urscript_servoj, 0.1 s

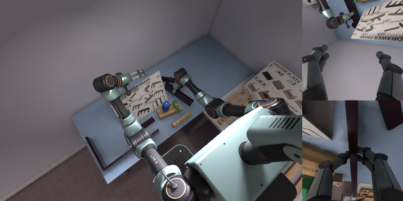R joints 24 0 66 -1 -92 74, 542 -245 88, -3 -2 -100, 27 -96 1, 8, tips 0 -11 145, 12 14 146, -12 13 146. L joints 47 -1 85 48 -111 -79, 618 65 462, 15 -71 -69, 34 69 -63, 119, tips 0 69 145, 12 -67 147, -12 -68 147. Torso joints 932. Base. Camera 197 271 1195, 33 -25 -91, -59 -81 1
servoj([0.4220, 0.0028, 1.1600, -0.0207, -1.6081, 1.2946]) # right
rq_move(239) # right
set_thumb([0.000, -0.011, 0.145]) # right
set_index([0.012, 0.014, 0.146]) # right
set_middle([-0.012, 0.013, 0.146]) # right
servoj([0.8219, -0.0201, 1.4918, 0.8363, -1.9335, -1.3779]) # left
rq_move(14) # left
set_thumb([0.000, 0.069, 0.145]) # left
set_index([0.012, -0.067, 0.147]) # left
set_middle([-0.012, -0.068, 0.147]) # left
set_torso([0.932])
set_base([0.000, 0.000, 0.0000])

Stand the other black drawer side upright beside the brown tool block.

servoj([0.4317, 0.0008, 1.1189, -0.0264, -1.5853, 1.2960]) # right
rq_move(255) # right
set_thumb([0.000, 0.024, 0.122]) # right
set_index([0.012, -0.016, 0.129]) # right
set_middle([-0.012, -0.019, 0.127]) # right
servoj([0.8209, -0.0202, 1.4946, 0.8371, -1.9346, -1.3767]) # left
rq_move(13) # left
set_thumb([0.000, 0.069, 0.146]) # left
set_index([0.012, -0.068, 0.146]) # left
